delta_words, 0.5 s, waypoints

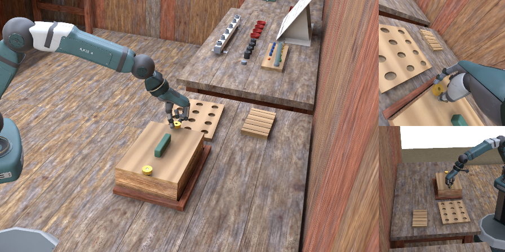R 0 752 1197, 0 100 0, 100 0 5, 3, tips 0 33 124, 30 58 125, 6 44 70. Base. Camera 858, 3 54 84, 100 -6 0

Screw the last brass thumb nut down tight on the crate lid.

R down 1 tipaway 0 close 3t513502498i491497497m500500499 B500500500
